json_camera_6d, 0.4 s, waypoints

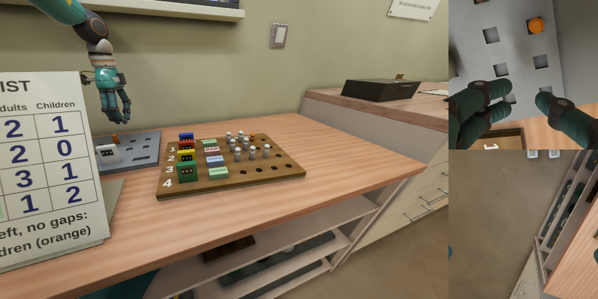R 284 -161 -190, 0 86 51, -70 -36 62, 126, tips 0 -75 146, 12 74 147, -12 74 147. L -336 -106 498, 1 86 51, -5 -50 86, 20, tips 0 19 145, 12 -18 146, -12 -18 147. Base. Head 46 30. Camera 1059, 0 -86 -51
{"right": {"position": [0.284, -0.161, -0.190], "rotation": [-0.718, 0.354, -0.600, -0.696, -0.364, 0.619], "gripper": 0.126, "thumb": [0.000, -0.075, 0.146], "index": [0.012, 0.074, 0.147], "middle": [-0.012, 0.074, 0.147]}, "left": {"position": [-0.336, -0.106, 0.498], "rotation": [-0.999, 0.034, -0.038, -0.050, -0.504, 0.862], "gripper": 0.020, "thumb": [0.000, 0.019, 0.145], "index": [0.012, -0.018, 0.146], "middle": [-0.012, -0.018, 0.147]}, "base": [0.000, 0.000, 0.000], "head": [0.800, 0.532]}

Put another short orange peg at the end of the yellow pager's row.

{"right": {"position": [0.284, -0.161, -0.189], "rotation": [-0.718, 0.354, -0.599, -0.696, -0.363, 0.619], "gripper": 0.126, "thumb": [0.000, -0.075, 0.146], "index": [0.012, 0.074, 0.147], "middle": [-0.012, 0.074, 0.147]}, "left": {"position": [-0.400, -0.081, 0.527], "rotation": [-0.999, 0.029, -0.045, -0.053, -0.506, 0.861], "gripper": 0.021, "thumb": [0.000, 0.020, 0.145], "index": [0.012, -0.018, 0.146], "middle": [-0.012, -0.018, 0.147]}, "base": [0.000, 0.000, 0.000], "head": [0.800, 0.532]}
